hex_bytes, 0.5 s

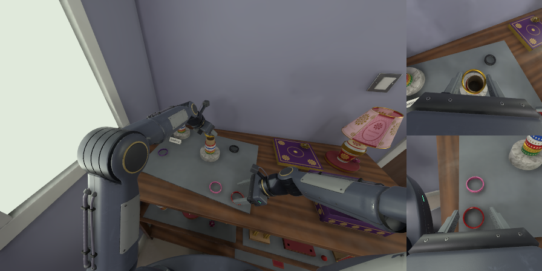R 151 548 302, -59 77 25, 38 0 92, 72. L 38 425 573, 46 76 45, 70 0 -72, 56. Base. Camera 598, 0 62 79, 100 0 0

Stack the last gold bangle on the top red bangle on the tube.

8008008008008008005877A483C841800800800941800800800
